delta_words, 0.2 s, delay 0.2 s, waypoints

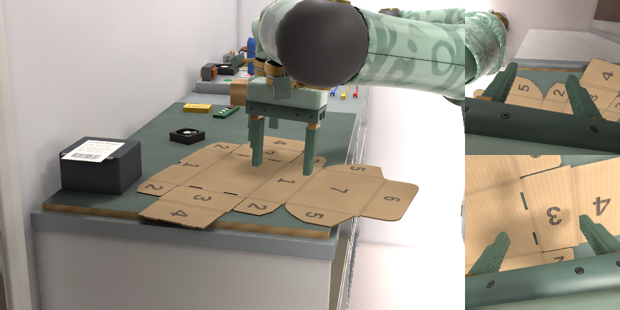R 70 403 1401, -6 100 3, 44 0 90, 100. L 78 332 977, -3 100 1, -92 -3 39, 70. Base. Camera 478, 0 31 95, 100 -1 0

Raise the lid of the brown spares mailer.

R right 0 tipaway 0 L right 23 down 34 away 53 tipaway 1 cw 42 tipleft 1 B500500500
